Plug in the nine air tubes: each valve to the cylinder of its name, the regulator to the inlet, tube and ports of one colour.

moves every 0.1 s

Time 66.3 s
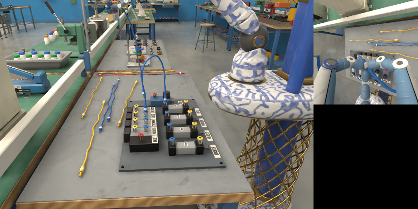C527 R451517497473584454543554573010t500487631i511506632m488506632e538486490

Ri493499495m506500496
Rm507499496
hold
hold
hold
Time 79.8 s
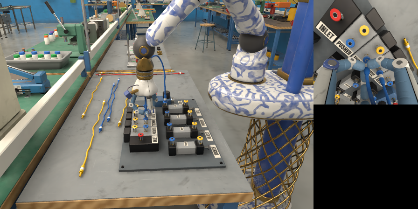C527 R485608439500600500463500593008t500490630i512505632m488504631e547492444

R500501500t500501499i491497494m509498495
Rt500504497i488495491m512496492
R500502500
R500503500i487495491m513496491
R500505500
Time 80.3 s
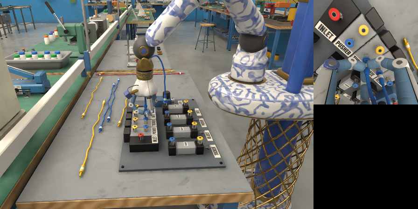C527 R485608439500600500463500593007t500491629i512505631m488504631e547492444

R500506499
R501506499
hold
Rm512495492
hold
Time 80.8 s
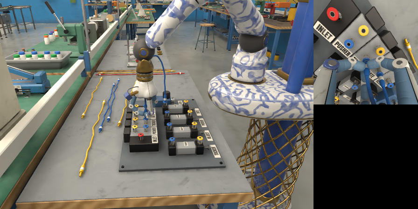C527 R485609439500600500463500593007t500490629i511505631m488505631e547493444

Rt500505497i485493489m515493489
Rt500511492i478489481m521490481
Ri477489479m523489479
R501502499t500512491
R501504499
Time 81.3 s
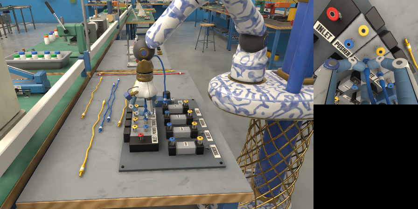C527 R485609439500600500463500593007t500491629i511505631m488505631e547493444

R501505499
R500506499
R501508499
R501510499
R501512499
